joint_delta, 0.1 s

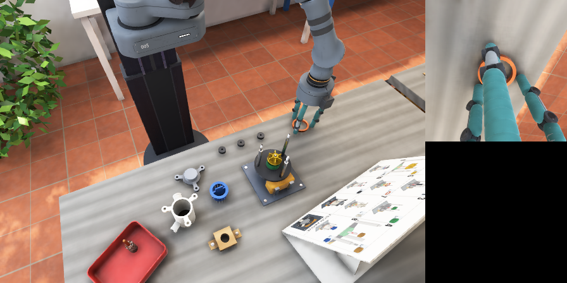R joints -54 12 68 83 -10 34 64, 465 411 855, 0 -1 -100, -50 -87 0, 65. Torso joints 884. Base. Camera 894 -88 1581, -55 20 -81, 39 92 -4

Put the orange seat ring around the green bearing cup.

R500500500500500500500484 B500500500
